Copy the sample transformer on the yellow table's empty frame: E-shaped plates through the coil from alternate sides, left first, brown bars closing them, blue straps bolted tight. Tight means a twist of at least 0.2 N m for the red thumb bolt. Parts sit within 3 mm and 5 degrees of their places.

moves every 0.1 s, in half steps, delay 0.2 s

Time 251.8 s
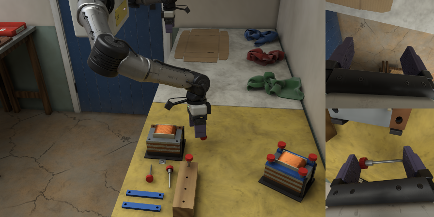C533 R525685492502598481489519598084e459599474 L504658703500600500487500401094e449627762

R509546516
R505534511
R502520504e514504507
R500510500500502500510
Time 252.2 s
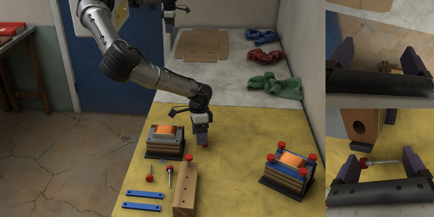C533 R527696496502598480493520598084e465604478 L504658703500600500487500401094e449627762

hold
hold
R500500500
hold
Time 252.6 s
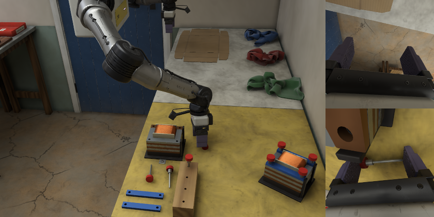C533 R527697496502598480494521598094e466604478 L504658703500600500487500401094e449627762

hold
hold
R500492500
R500484500
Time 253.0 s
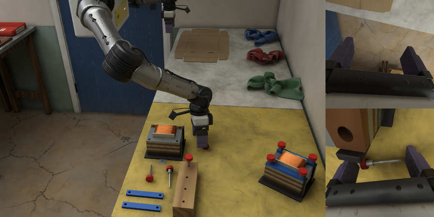C533 R527697496502598480494520598094e466604478 L504658703500600500487500401094e449627762

R499468498
R496454495500500500460
R488444488501502502460
R481442482503502501460
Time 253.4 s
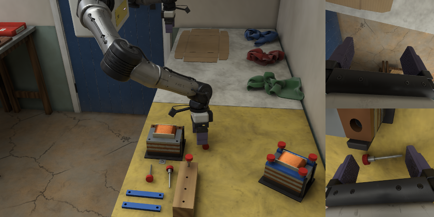C533 R527691495502598480494520598094e463601476 L504658703500600500487500401094e449627762

R474436477504504500500
R469430470504506500460
R462430465504506500461
R455440459504506500500
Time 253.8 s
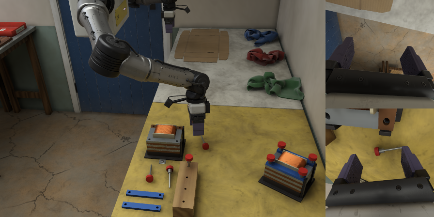C533 R522678491501598482496518598070e453595472 L504658703500600500487500401094e449627762

R446456448505506502500
R434472437507506501500
R427488430507506501500
R420500424506508499500
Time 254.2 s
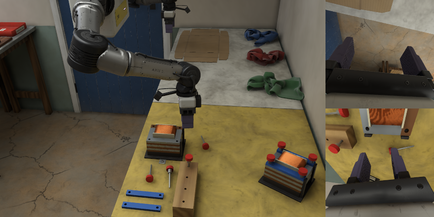C533 R511668480500599486500514599040e438590469 L504658703500600500487500401094e449627762

R419510423506508499500
R420520424506508499500
R423532427506508499500
R424544429506506499500
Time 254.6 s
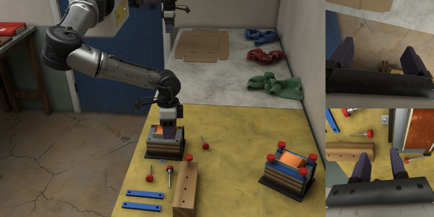C533 R494669465500600491506509599040e421587469 L504658703500600500487500401094e449627762

R427550432504506500500
R427554432504508500500
R429554431506508499500
R427554432506506499500
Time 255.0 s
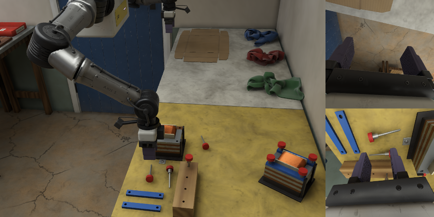C533 R479679451500600495511505599040e415586469 L504658703500600500487500401094e449627762

R435548439504506500500
R446540448504506500500
R463528462
R476518476502502499500
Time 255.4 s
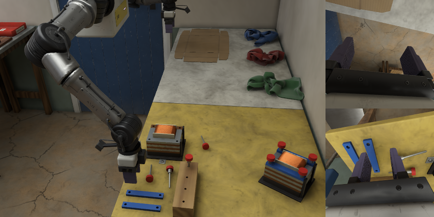C533 R465689438500600499515501599040e415587469 L504658703500600500487500401094e449627762

R488508488
hold
R500500500
hold
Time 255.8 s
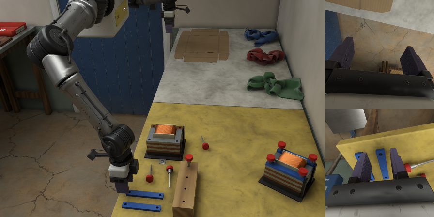C533 R462692434500600500516500599040e416587469 L504658703500600500487500401094e449627762

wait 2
R500506500
R500512500
R501522502
R501528502
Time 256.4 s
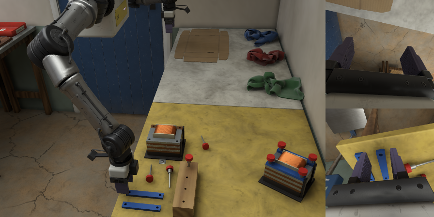C533 R462693434500600500516500599040e417588469 L504658703500600500487500401094e449627762

R500528500
R500524500
R500516500
R500512500
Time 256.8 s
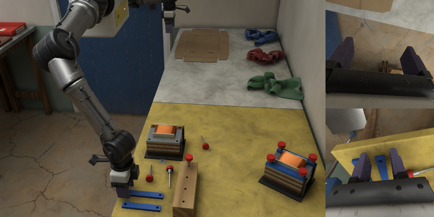C533 R462698435500600500516500599040e421590469 L504658703500600500487500401094e449627762

hold
hold
hold
R500500500500500500460
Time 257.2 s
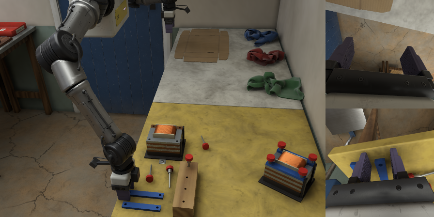C533 R462700435500600500516500599040e422591469 L504658703500600500487500401094e449627762

hold
hold
hold
hold
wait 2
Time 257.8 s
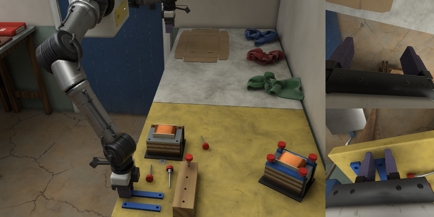C533 R462700435500600500516500599020e422591469 L504658703500600500487500401094e449627762

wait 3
R498494501
R500486504
R505470515
R510458531
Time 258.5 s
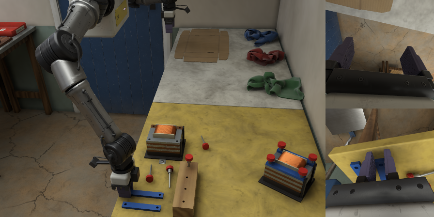C533 R462699435500600500516500599019e421590469 L504658703500600500487500401094e449627762

R514446551
R517438567
R520432579
R522430582
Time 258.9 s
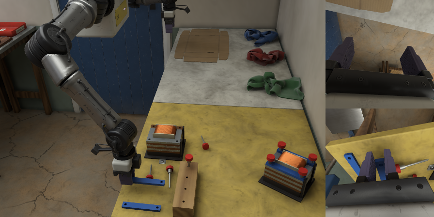C533 R465688445500600500516500599019e412585470 L504658703500600500487500401094e449627762

R523430584
R524432586
R523442590e475492507
R525456594
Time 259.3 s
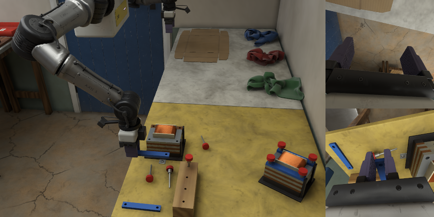C533 R469674462500600499516501599019e404579472 L504658703500600500487500401094e449627762

R526472600
R528486606
R529496608
R527502604
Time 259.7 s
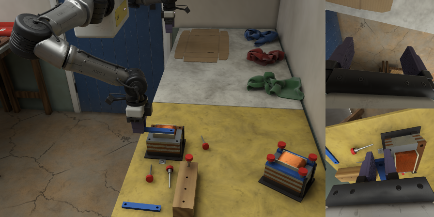C533 R475667482500600500516500599019e405580472 L504658703500600500487500401094e450628762

R523514590
R518526573
R512540550
R508544527
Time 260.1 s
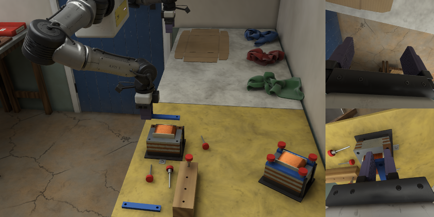C533 R479670501500600500516500599019e415585469 L504658703500600500487500401094e450628762

R502538510
R501526502
R499512498
hold
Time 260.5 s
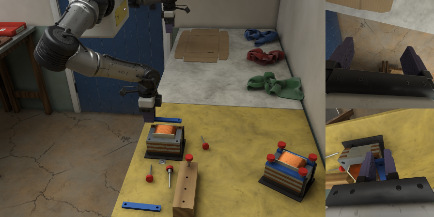C533 R480678505500600500516500599019e421588469 L504658703500600500487500401094e450628762

hold
hold
R501502497
R500504496
R500506489
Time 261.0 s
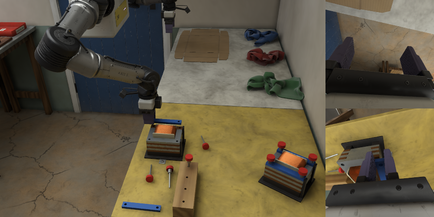C533 R480679504500600500516500599019e421589469 L504658703500600500487500401094e449628762

R501508487
R501508487
R501508488
R503508492
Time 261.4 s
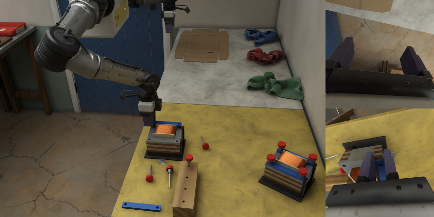C533 R480680502500600500516500599019e421589469 L504658703500600500487500401094e449628762

R505506496
R506504499
hold
hold
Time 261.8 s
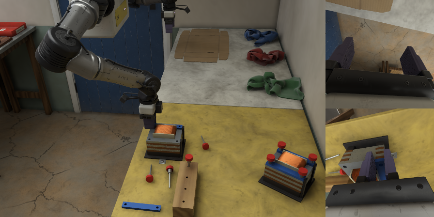C533 R481682501500600500516500599019e422589469 L504658703500600500487500401094e449628762

R502502499500500500510
R502502499500500500509
hold
hold
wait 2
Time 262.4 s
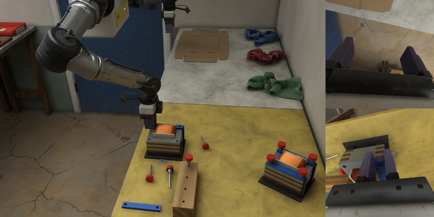C533 R481682501500600500516500599028e422589469 L504658703500600500487500401094e449628762

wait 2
R496498500
R489492500
R481480502
R477470502500500500512
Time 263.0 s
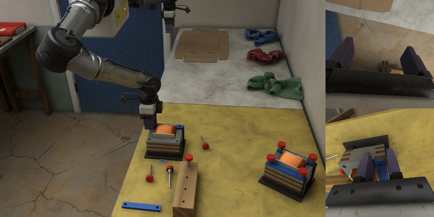C533 R480681501500600500516500599028e421589469 L504658703500600500487500401094e449628762

R477468488
R480472470
R482478440e452478506
R483486418e451482509
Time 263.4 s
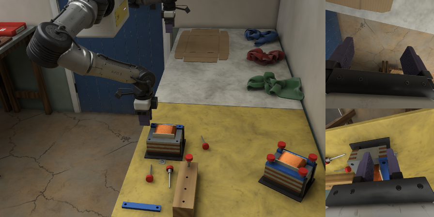C533 R476675499500600500516500599030e414584469 L504658703500600500487500401094e449628762

R481492401
R477498392
R478504387
R478508389
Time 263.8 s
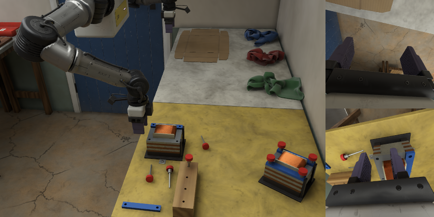C533 R472673479500600500516500599040e405580471 L504658703500600500487500401094e449627762

R479516391
R478526394
R479536395
R480542397
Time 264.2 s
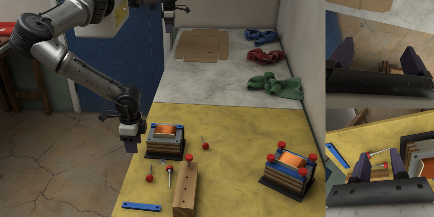C533 R467676457500600501516499599040e405580472 L504658703500600500487500401094e449627762

R480548397
R481548399
R483544409
R484538422
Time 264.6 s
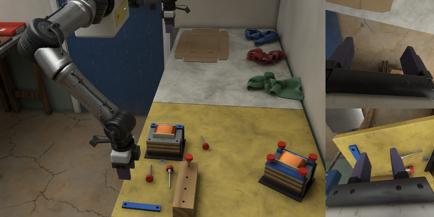C533 R463686435500600501516499599040e413585470 L504658703500600500487500401094e449627762

R489528446
R493518466
R498508486
hold
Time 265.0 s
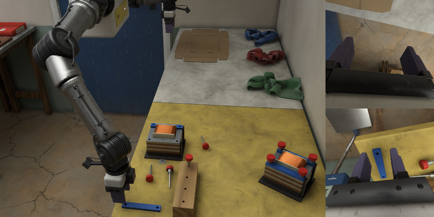C533 R460691423500600500516499599040e421590469 L504658703500600500487500401094e449627762

hold
hold
hold
R500506500
R500512500
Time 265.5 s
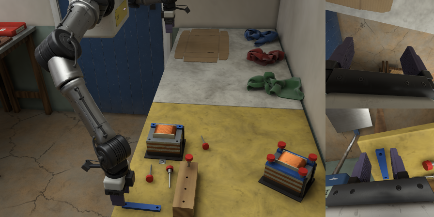C533 R460692422500600500516500599040e422590469 L504658703500600500487500401094e449627762

R500522500
R500528500
R500528500
R500524500
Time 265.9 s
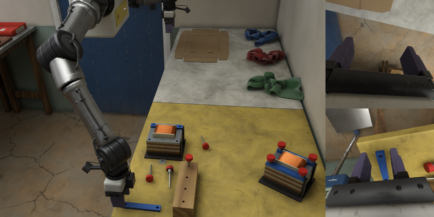C533 R460695422500600500516500599040e424593469 L504658703500600500487500401094e449627762

R500516500
R500512500
hold
hold
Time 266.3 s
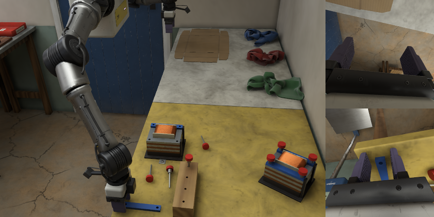C533 R460699422500600500516500599040e427595469 L504658703500600500487500401094e449627762

R500500500
R500500500500500500460
hold
hold
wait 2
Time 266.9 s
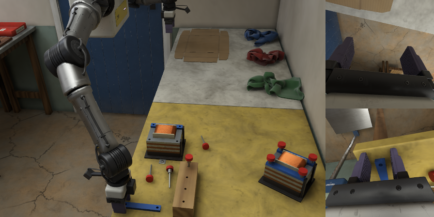C533 R460700422500600500516500599040e427595469 L504658703500600500487500401094e449627762

hold
hold
hold
hold
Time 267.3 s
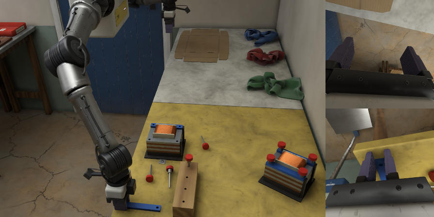C533 R460700422500600500516500599019e427595469 L504658703500600500487500401094e449627762

hold
R501494502
R501486506
R506470517
R509456535
R517444556
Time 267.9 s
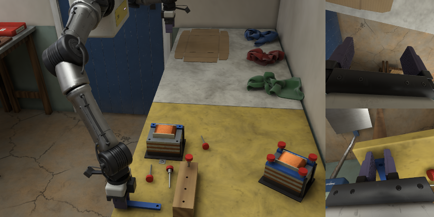C533 R461697424500600500516500599019e424593469 L504658703500600500487500401094e449627762

R520438574
R525434585e434466510 Le498500501
R525434590
R528446595
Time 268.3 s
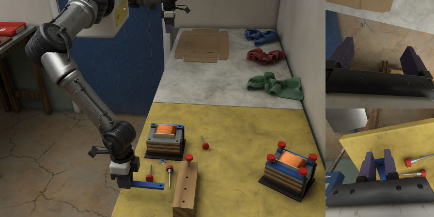C533 R464685438500600500516501599019e412584470 L504658703500600500487500401094e449627762

R527462600
R530484605
R532498609
R528508601
